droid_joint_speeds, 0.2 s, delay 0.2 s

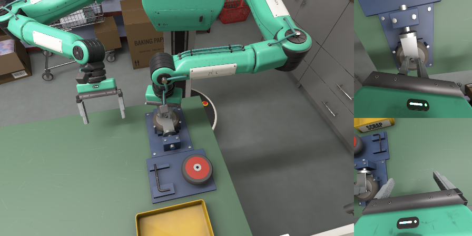R joints 58 67 -66 129 -130 71 53, 553 -286 113, 57 9 -82, 16 -99 0, 110. L joints 82 7 -91 92 82 -88 -105, 521 -87 74, 0 0 -100, -17 -99 0, 22. Torso joints 654. Base. Camera 982 -71 673, -60 3 -80, 5 100 1

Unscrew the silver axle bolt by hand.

[0.00, 0.00, 0.00, 0.00, 0.00, 0.00, 0.00, 0.00, 0.00, 0.00, 0.00, 0.00, 0.00, 0.00, -0.32, 0.80, 0.000, 0.000, 0.000, 0.00]
